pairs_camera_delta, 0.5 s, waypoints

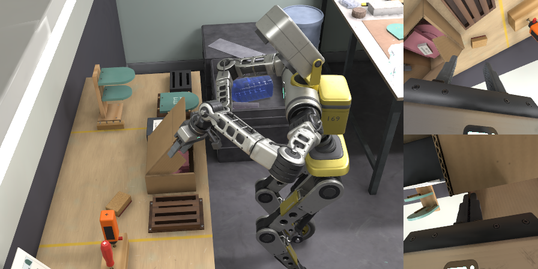R -106 -17 1840, -95 27 15, 7 65 -76, 2. L -81 57 1529, -53 63 57, -61 19 -77, 54. Base. Camera 1277, -4 -77 -64

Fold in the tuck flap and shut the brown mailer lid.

R: position x=+1 y=+1 z=+0 rotation rx=+0.0 ry=+0.4 rz=-0.3 grip=-2 | L: position x=-25 y=-41 z=-6 rotation rx=-10.9 ry=+15.6 rz=+8.2 | base forward=+0 left=+0 turn_left=+0.0
